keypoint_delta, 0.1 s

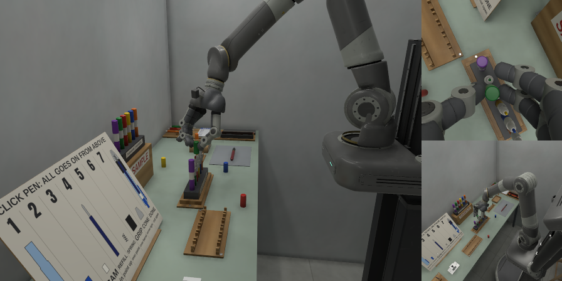R -45 333 978, -30 90 -31, -80 -6 59, 13, tips 0 -19 175, 30 12 176, 0 17 178, -30 95 176. Base. Camera 522, 0 32 95, 100 1 0

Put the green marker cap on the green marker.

R492512490489499509511501493t500505498i500500500m500492497r500500500 B500500500
